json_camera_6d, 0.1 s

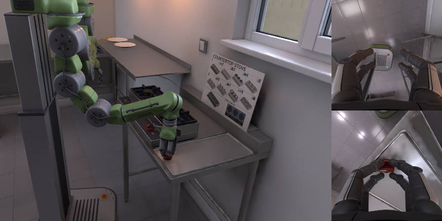R 10 192 1217, -5 90 43, 31 -39 86, 10, tips 18 -12 147, 18 13 146, -18 13 146, -18 -14 146. L -474 -192 1757, -5 90 43, 98 -4 21, 60, tips 18 38 147, 18 -38 146, -18 -38 146, -18 38 146. Base. Camera 728, 5 -90 -43
{"right": {"position": [0.010, 0.192, 1.217], "rotation": [-0.949, -0.176, 0.261, 0.311, -0.394, 0.865], "gripper": 0.010, "thumb": [0.018, -0.012, 0.147], "index": [0.018, 0.013, 0.146], "middle": [-0.018, 0.013, 0.146], "ring": [-0.018, -0.014, 0.146]}, "left": {"position": [-0.474, -0.192, 1.757], "rotation": [-0.207, -0.431, 0.878, 0.977, -0.045, 0.209], "gripper": 0.060, "thumb": [0.018, 0.038, 0.147], "index": [0.018, -0.038, 0.146], "middle": [-0.018, -0.038, 0.146], "ring": [-0.018, 0.038, 0.146]}, "base": [0.000, 0.000, 0.000]}

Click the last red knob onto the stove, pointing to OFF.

{"right": {"position": [0.009, 0.192, 1.216], "rotation": [-0.949, -0.175, 0.262, 0.311, -0.395, 0.864], "gripper": 0.001, "thumb": [0.018, -0.007, 0.147], "index": [0.018, 0.008, 0.146], "middle": [-0.018, 0.008, 0.146], "ring": [-0.018, -0.010, 0.146]}, "left": {"position": [-0.474, -0.192, 1.757], "rotation": [-0.207, -0.431, 0.878, 0.977, -0.044, 0.209], "gripper": 0.060, "thumb": [0.018, 0.038, 0.147], "index": [0.018, -0.039, 0.147], "middle": [-0.018, -0.039, 0.147], "ring": [-0.018, 0.039, 0.147]}, "base": [0.000, 0.000, 0.000]}
